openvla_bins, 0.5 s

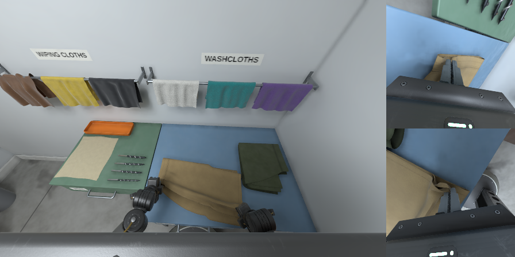R 233 424 675, -2 46 89, 49 78 -40, 3. L -193 306 779, 3 6 100, 4 -100 6, 3. Base. Head 0 50. Camera 1620, 0 -64 -77

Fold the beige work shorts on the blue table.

131 138 121 128 128 128 8 126 137 122 128 128 128 3 128 128 128 128 128
